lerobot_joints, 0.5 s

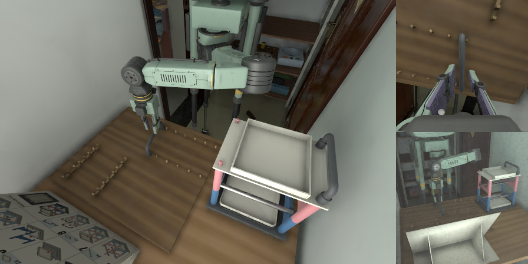R joints -43 105 84 123 -106 -87 -88, 596 -138 106, 0 0 -100, 12 -99 0, 28. Torso joints 607. Base. Camera 1006 213 643, -62 -23 -75, -34 94 0
{"j1.pos": -42.9, "j2.pos": 104.8, "j3.pos": 83.9, "j4.pos": 123.2, "j5.pos": -105.7, "j6.pos": -87.1, "j7.pos": -87.8, "grip.pos": 23, "t1.pos": 607.3, "forward.pos": 0.0, "left.pos": 0.0, "turn_left.pos": 0.0}

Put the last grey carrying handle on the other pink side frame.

{"j1.pos": -42.5, "j2.pos": 102.1, "j3.pos": 88.1, "j4.pos": 124.5, "j5.pos": -101.1, "j6.pos": -84.9, "j7.pos": -88.8, "grip.pos": 23, "t1.pos": 607.3, "forward.pos": 0.1, "left.pos": 0.0, "turn_left.pos": 0.0}
